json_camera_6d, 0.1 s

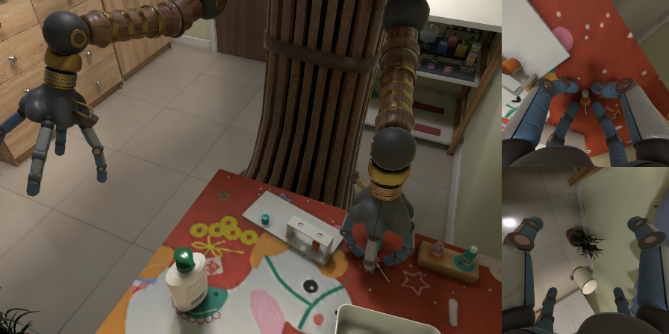R -437 -2 818, -29 91 30, -93 -19 -31, 195, tips 0 -110 179, 110 0 179, 0 109 179, -110 0 179. L 279 199 863, 6 83 56, 45 -52 72, 42, tips 0 30 179, 31 0 179, 0 -32 179, -32 0 179. Base. Camera 762, 0 -72 -69
{"right": {"position": [-0.437, -0.002, 0.818], "rotation": [0.225, 0.373, -0.900, -0.931, -0.190, -0.311], "gripper": 0.195, "thumb": [0.000, -0.110, 0.179], "index": [0.110, 0.000, 0.179], "middle": [0.000, 0.109, 0.179], "ring": [-0.110, 0.000, 0.179]}, "left": {"position": [0.279, 0.199, 0.863], "rotation": [-0.890, -0.214, 0.403, 0.453, -0.521, 0.723], "gripper": 0.042, "thumb": [0.000, 0.030, 0.179], "index": [0.031, 0.000, 0.179], "middle": [0.000, -0.032, 0.179], "ring": [-0.032, 0.000, 0.179]}, "base": [0.000, 0.000, 0.000]}

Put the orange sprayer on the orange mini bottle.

{"right": {"position": [-0.437, -0.002, 0.818], "rotation": [0.225, 0.373, -0.900, -0.931, -0.190, -0.311], "gripper": 0.195, "thumb": [0.000, -0.110, 0.179], "index": [0.110, 0.000, 0.179], "middle": [0.000, 0.109, 0.179], "ring": [-0.110, 0.000, 0.179]}, "left": {"position": [0.279, 0.200, 0.864], "rotation": [-0.890, -0.214, 0.402, 0.453, -0.519, 0.725], "gripper": 0.036, "thumb": [0.000, 0.026, 0.179], "index": [0.026, 0.000, 0.179], "middle": [0.000, -0.027, 0.179], "ring": [-0.027, 0.000, 0.179]}, "base": [0.000, 0.000, 0.000]}
